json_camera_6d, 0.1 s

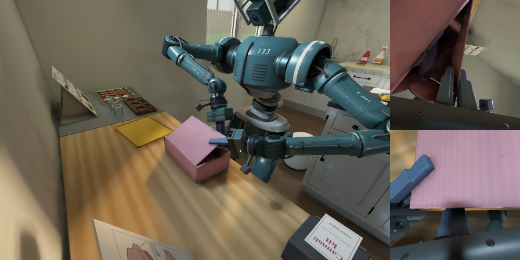R 105 38 700, 9 100 2, -52 2 85, 0. L 67 48 652, -86 -2 52, -37 -68 -64, 7. Base. Camera 481, 1 -87 -49
{"right": {"position": [0.105, 0.038, 0.700], "rotation": [-0.849, 0.085, -0.521, -0.521, 0.024, 0.853], "gripper": 0.000}, "left": {"position": [0.067, 0.048, 0.652], "rotation": [-0.362, 0.737, -0.571, -0.368, -0.676, -0.639], "gripper": 0.007}, "base": [0.000, 0.000, 0.000]}

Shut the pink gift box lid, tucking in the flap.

{"right": {"position": [0.104, 0.047, 0.706], "rotation": [-0.850, 0.080, -0.521, -0.521, 0.024, 0.853], "gripper": 0.000}, "left": {"position": [0.072, 0.057, 0.662], "rotation": [-0.394, 0.661, -0.638, -0.271, -0.747, -0.607], "gripper": 0.000}, "base": [0.000, 0.000, 0.000]}
